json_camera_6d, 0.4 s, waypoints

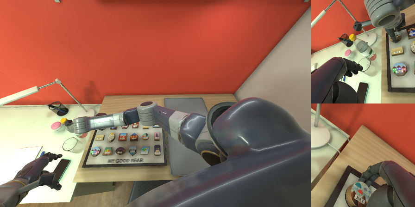R -351 142 697, -4 64 76, 0 -76 64, 45, tips 16 15 125, 24 76 126, 6 75 126, -10 43 56, -22 42 51. L -385 266 409, 0 61 79, 51 68 -53, 96, tips 15 12 123, 21 -106 124, 4 -106 125, -13 -107 122, -28 -104 102. Base. Head -31 52. Camera 673, 0 -62 -79
{"right": {"position": [-0.351, 0.142, 0.697], "rotation": [-0.999, -0.033, -0.031, 0.005, -0.765, 0.644], "gripper": 0.045, "thumb": [0.016, 0.015, 0.125], "index": [0.024, 0.076, 0.126], "middle": [0.006, 0.075, 0.126], "ring": [-0.010, 0.043, 0.056], "little": [-0.022, 0.042, 0.051]}, "left": {"position": [-0.385, 0.266, 0.409], "rotation": [0.862, -0.402, 0.310, 0.507, 0.681, -0.528], "gripper": 0.096, "thumb": [0.015, 0.012, 0.123], "index": [0.021, -0.106, 0.124], "middle": [0.004, -0.106, 0.125], "ring": [-0.013, -0.107, 0.122], "little": [-0.028, -0.104, 0.102]}, "base": [0.000, 0.000, 0.000], "head": [-0.534, 0.906]}

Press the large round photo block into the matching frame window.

{"right": {"position": [-0.351, 0.145, 0.700], "rotation": [-1.000, -0.001, 0.006, 0.004, -0.799, 0.601], "gripper": 0.030, "thumb": [0.017, 0.033, 0.122], "index": [0.022, 0.065, 0.124], "middle": [0.007, 0.068, 0.124], "ring": [-0.010, 0.043, 0.056], "little": [-0.021, 0.042, 0.051]}, "left": {"position": [-0.386, 0.266, 0.409], "rotation": [0.862, -0.402, 0.310, 0.507, 0.681, -0.528], "gripper": 0.096, "thumb": [0.015, 0.012, 0.123], "index": [0.021, -0.106, 0.124], "middle": [0.004, -0.106, 0.125], "ring": [-0.013, -0.107, 0.122], "little": [-0.028, -0.104, 0.102]}, "base": [0.000, 0.000, 0.000], "head": [-0.533, 0.906]}
